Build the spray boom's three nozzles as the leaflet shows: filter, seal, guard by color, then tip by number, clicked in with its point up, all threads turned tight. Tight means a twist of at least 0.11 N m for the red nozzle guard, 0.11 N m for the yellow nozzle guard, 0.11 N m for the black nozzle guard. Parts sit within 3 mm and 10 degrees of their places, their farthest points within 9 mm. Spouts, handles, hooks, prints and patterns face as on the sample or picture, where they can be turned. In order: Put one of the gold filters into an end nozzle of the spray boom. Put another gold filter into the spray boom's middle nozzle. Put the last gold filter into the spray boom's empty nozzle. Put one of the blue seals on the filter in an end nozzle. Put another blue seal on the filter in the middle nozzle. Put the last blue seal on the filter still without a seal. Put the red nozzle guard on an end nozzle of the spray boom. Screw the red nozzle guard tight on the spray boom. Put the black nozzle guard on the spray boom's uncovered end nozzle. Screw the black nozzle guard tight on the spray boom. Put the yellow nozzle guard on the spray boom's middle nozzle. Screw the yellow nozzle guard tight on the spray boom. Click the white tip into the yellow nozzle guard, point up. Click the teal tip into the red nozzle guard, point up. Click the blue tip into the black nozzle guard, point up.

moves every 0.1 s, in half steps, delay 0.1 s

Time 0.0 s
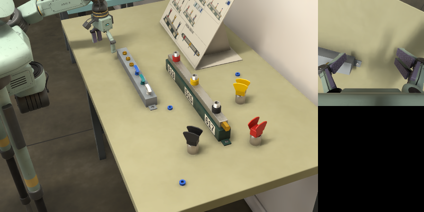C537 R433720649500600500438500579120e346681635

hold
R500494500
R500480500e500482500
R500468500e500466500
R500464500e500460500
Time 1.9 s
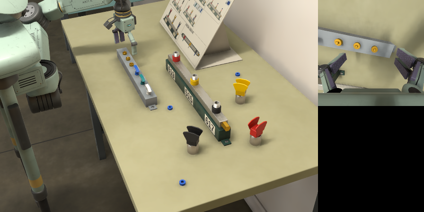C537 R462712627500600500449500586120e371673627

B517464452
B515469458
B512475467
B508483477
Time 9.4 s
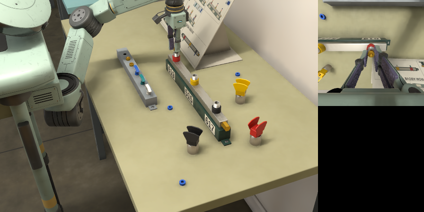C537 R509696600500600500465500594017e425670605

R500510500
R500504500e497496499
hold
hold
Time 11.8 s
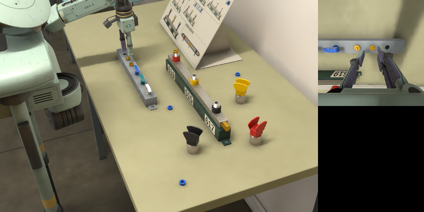C537 R460708620501600500465500594035e376676600

R496504501
hold
hold
R502516499
R502530499
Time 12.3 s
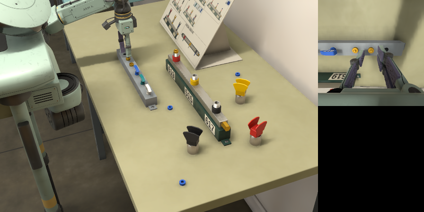C537 R459709620500600500465500594035e376677600

R502532499
R500524500
R500514500
hold
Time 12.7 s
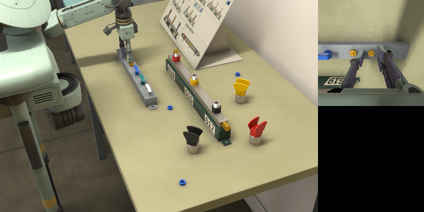C537 R460715620500600500465500594035e375680601

hold
R500500500500500500478
hold
hold
hold
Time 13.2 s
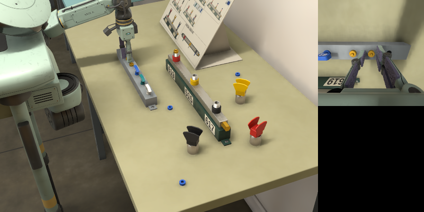C537 R460715620500600500465500594022e375680601

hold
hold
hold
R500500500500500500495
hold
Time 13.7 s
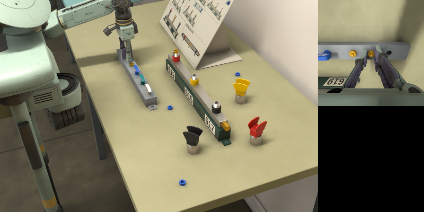C537 R460715620500600500465500594017e375680601

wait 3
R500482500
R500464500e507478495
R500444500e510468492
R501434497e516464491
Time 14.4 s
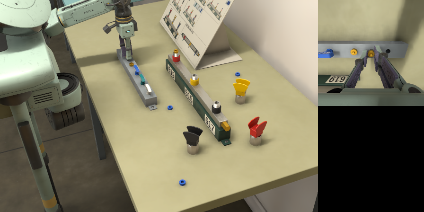C537 R460710620500600500465500594017e376677600

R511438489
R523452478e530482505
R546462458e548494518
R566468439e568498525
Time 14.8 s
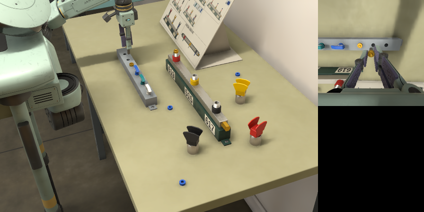C537 R462699617500600500465500594017e380672600

R577476428e578496523
R583480422e584488516
R584484419e589488512
R583486422
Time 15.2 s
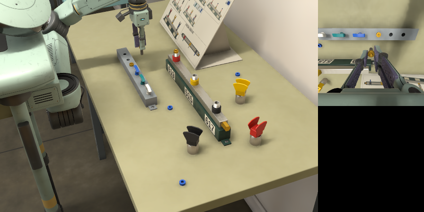C537 R480693600500600500465499594017e401670605

R583486422
R583486422
R583486422
R585486421
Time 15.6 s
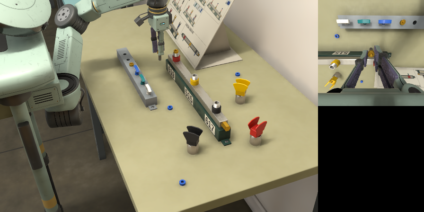C537 R498690583500600500465500594017e421664602

R583486422
R581488423
R573492430
R558496447
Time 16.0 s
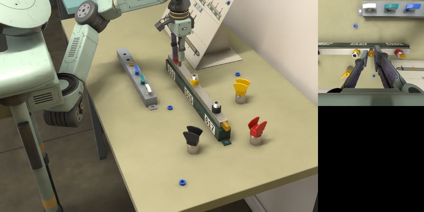C537 R514687568499600500465500594017e436661597

R541500462e539490478
R527504476
R513504489
hold
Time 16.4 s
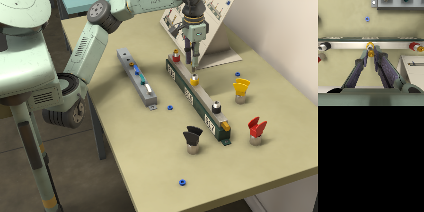C537 R524687559500600500465500594017e446659592

hold
hold
hold
R501514502
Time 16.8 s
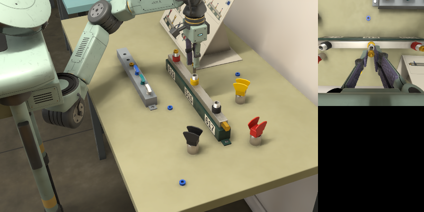C537 R524687559500600500465500594017e446659592

R501530502
R501540502
R498542501
R498532501
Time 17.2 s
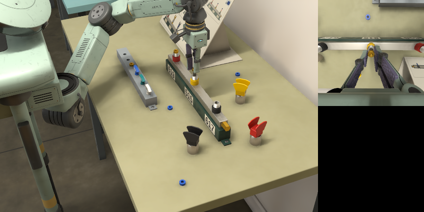C537 R524695559500600500465500594017e446663595

R500520500e495504504
R500512500
hold
hold
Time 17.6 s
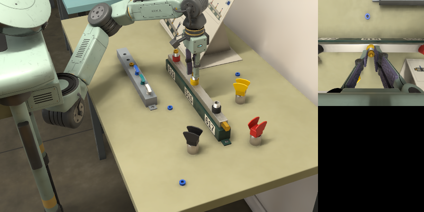C537 R524697559500600500465500594017e445663595

R500504500500500500510
R500504500500500500509
hold
hold
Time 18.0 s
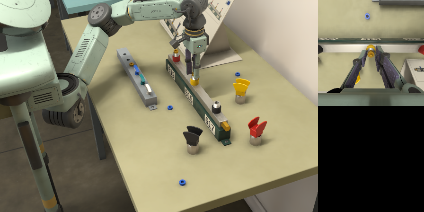C537 R524698559500600500465500594026e445663595

R500490500500500500504
R500472500
R490460508
R472458522
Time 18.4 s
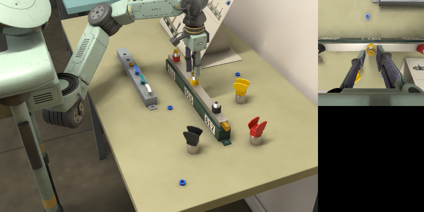C537 R523693560500600500465500594030e445662594

R450468541500500500505e448490514
R427482559e422500527
R412496572e408514534
R407508576e404526536
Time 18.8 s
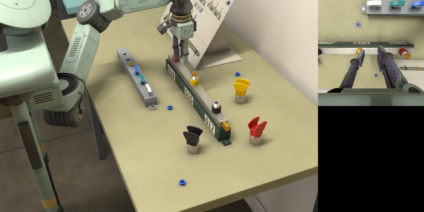C537 R511688569501600500465500594035e435661598

R406516576e403532532
R408522573e405538527
R408528573e407542522
R411534574e396524505
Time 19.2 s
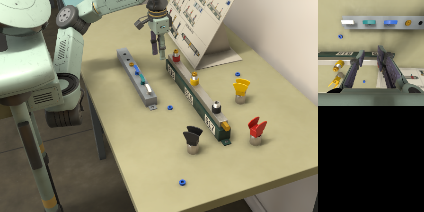C537 R491692585501600500465500594035e414668605

R415538573e396518494
R412542572e395518486
R420542564e408514481
R433542554e427518484
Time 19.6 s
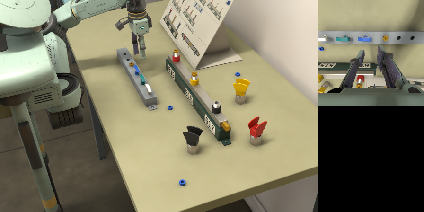C537 R471701602501600500465500594035e387674603

R452538541e447516487
R475532523e466500485
R487522511e481486484
Re493490492
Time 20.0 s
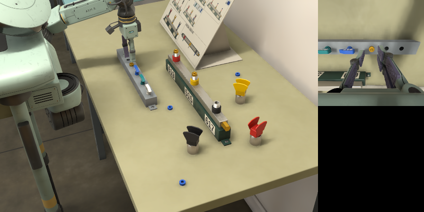C537 R464708608500600500465500594035e378675600

hold
hold
hold
R501518497
R501534497
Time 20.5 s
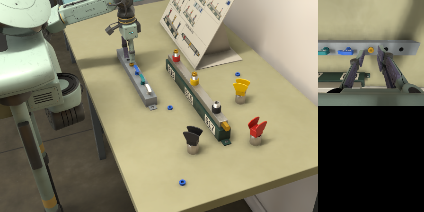C537 R464708608500600500465500594035e378675600

R502534499
R500524500e496508501
R500512500e497500499
R500504500
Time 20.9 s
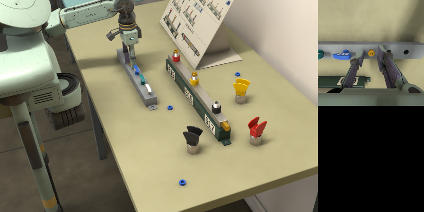C537 R464715608500600500465500594035e377678601

hold
R500502500500500500478
hold
hold
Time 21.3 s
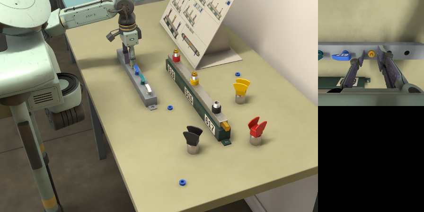C537 R464715608500600500465500594029e377677601

hold
hold
R500500500
hold
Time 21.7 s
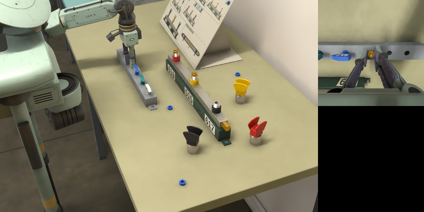C537 R464715608500600500465500594017e377678601

R500500500500500500495
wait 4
R500482500
R500462500
R500442500
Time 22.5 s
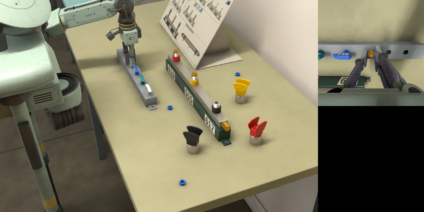C537 R464713608500600500465500594017e377677601

R501434497
R510440487
R524452473e536488509
R545464450e556498521
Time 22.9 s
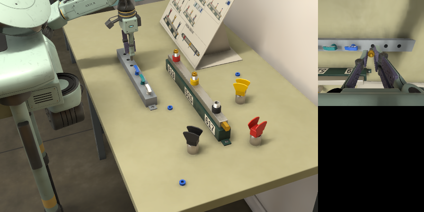C537 R466699605500600500465500594017e382671600

R562474428e574498524
R571480414e589496523
R575484408e592488515
R578486409e593482506
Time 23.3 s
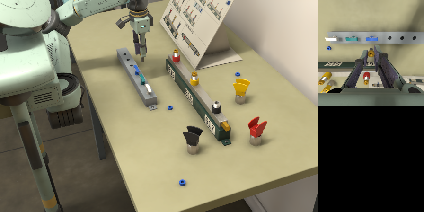C537 R479694590500600501465499594017e395671604

R577488411e588472493
R576490410e586464483
R574490410e585462475
R577488407e595474475
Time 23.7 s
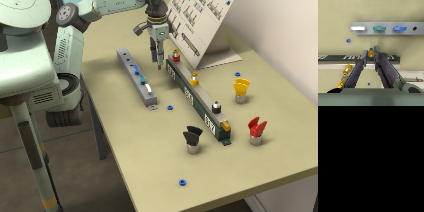C537 R495692571499600501465499594017e415665603

R578488409e607492477
R578490409e606492469
R575490412e608502463
R574488410e605502456
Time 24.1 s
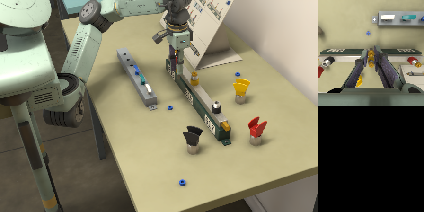C537 R513689549499600500465499594017e443661594

R578490409e597492442
R577490411e591492436
R575492412e594510434
R568496421
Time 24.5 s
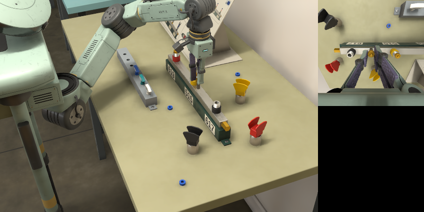C537 R528687532499600500465500594017e459660585

R557500437
R539500457
R524506473
R511506489
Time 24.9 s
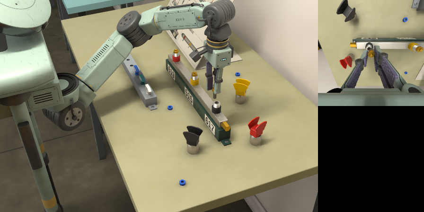C537 R538687519500600500465500594017e474661572

R504502499
hold
hold
hold
hold
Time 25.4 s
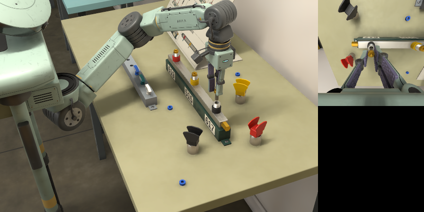C537 R539687518500600500465500594017e475661571

R501516502
R501532502
R501540502e498514516
R501540502e497512514
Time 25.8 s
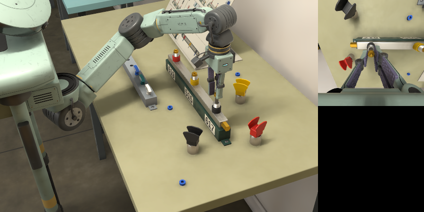C537 R539692518500600500465500594017e475663572

R500532500
R500522500
R500510500
hold
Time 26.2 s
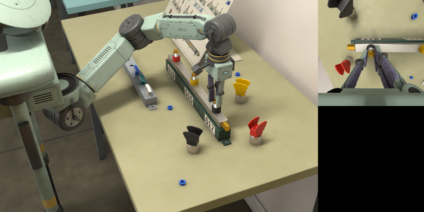C537 R539697518500600500465500594017e475665574

hold
R500504500500500500510
R500504500500500500509
hold
hold
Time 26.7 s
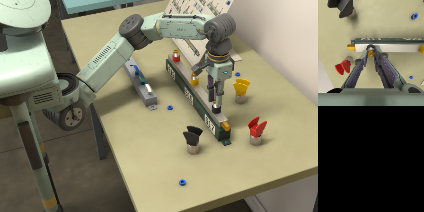C537 R539697518500600500465500594022e474666575

hold
hold
R500488500500500500504
R500470500
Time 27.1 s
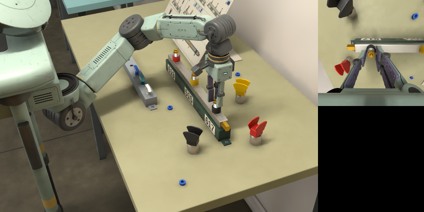C537 R539698518500600500465500594026e475665574

R490458508
R470456523500502500500
R445474541500508500507e453488540
R422500557500514500500e434502567
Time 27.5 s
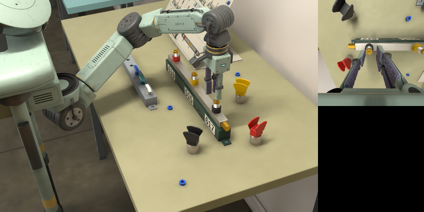C537 R536690520500600500466500594030e472663575

R414528564500518500500e429524582
R414552566499520503500e428542585
R419572562499520503500
R424582558501520502500
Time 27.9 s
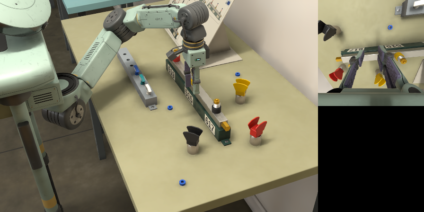C537 R519695533501600500477500597037e458667591

R434578550501518502500
R442572544501512502500e429532543
R457558532501506502500e433504527
R471542520e457502515
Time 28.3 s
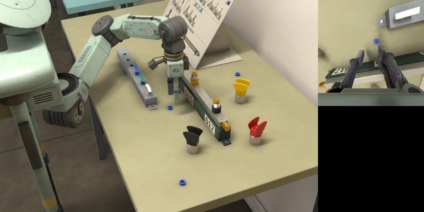C537 R505711544501600500489500599037e443678604

R485524510499502503500
R495510504
hold
hold
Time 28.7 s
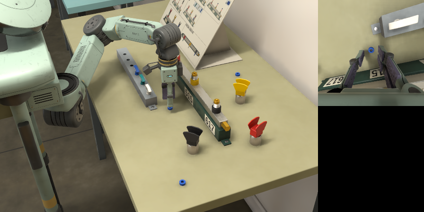C537 R501717547500600500491500600037e437679606

R502518499
R503534501
R502536499
R500526500
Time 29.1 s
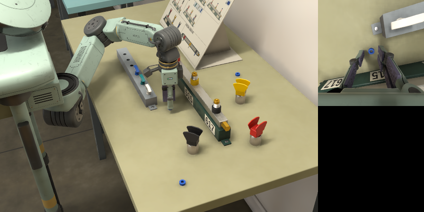C537 R501722547500600500491500600037e437682607

R500514500
hold
hold
R500500500500500500476
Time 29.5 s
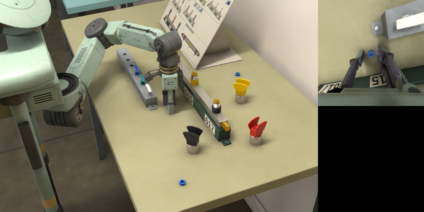C537 R501724547500600500491500600037e437683608

hold
hold
hold
hold
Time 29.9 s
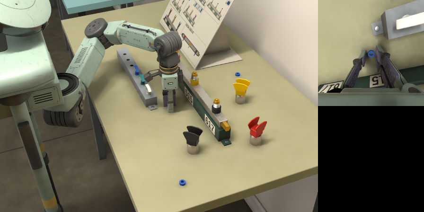C537 R501724547500600500491500600017e437683608

hold
hold
R500500500500500500496
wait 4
R501482504
R502460510
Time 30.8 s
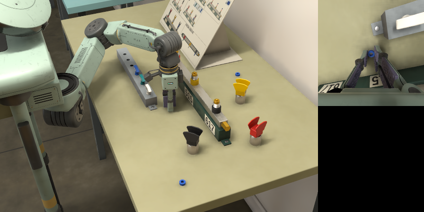C537 R501724547500600500491500600016e437683607

R504438533500496500500e483472496
R505424556500492500500e473468496
R509414576500486500500e470466495
R511414586502482499500
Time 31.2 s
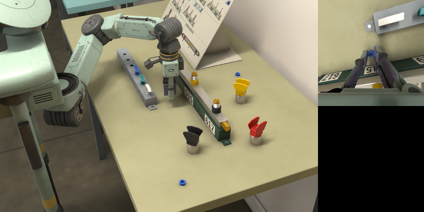C537 R502710556500600499487501599016e432677607

R514418594502482499500
R512428596502482499500
R514440606501482502500e479458485
R516454610503482501500e480456482
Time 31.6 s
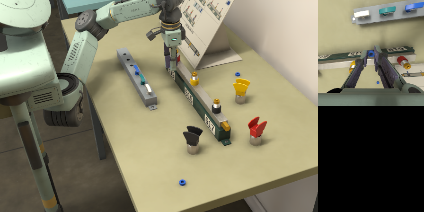C537 R505693576500600499474501596016e429670605

R515476604502486499500e490478491
R514496589502492499500e497498499
R511510567502496499500
R507514540
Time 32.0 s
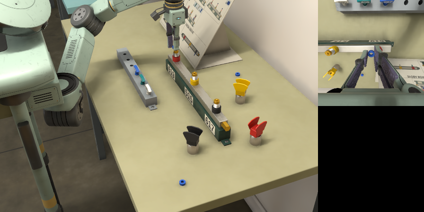C537 R508689597500600499465501594016e428668604

R503510518
hold
hold
hold
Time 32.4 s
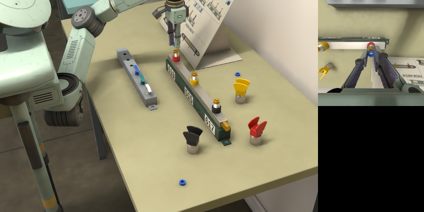C537 R509690600500600500465500594016e428669604

R499512498
R499524498
R500524500
R502518499
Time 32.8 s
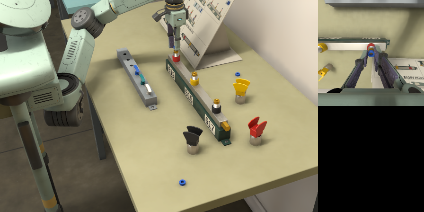C537 R509694600500600500465500594016e427671605

R502510499
R500504500
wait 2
R500504500500500500510
R500504500500500500509
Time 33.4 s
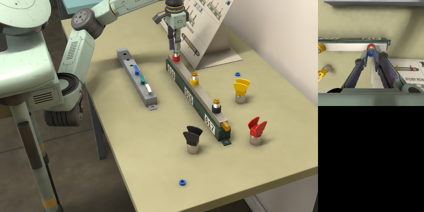C537 R509695600500600500465500594016e427672605

hold
hold
R499490498500500500504
R502474499
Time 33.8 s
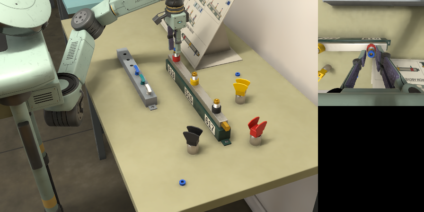C537 R509695600500600500465500594025e427672605

R517462500500500500511
R542462498
R572476497e572478469
R597494496e593488463
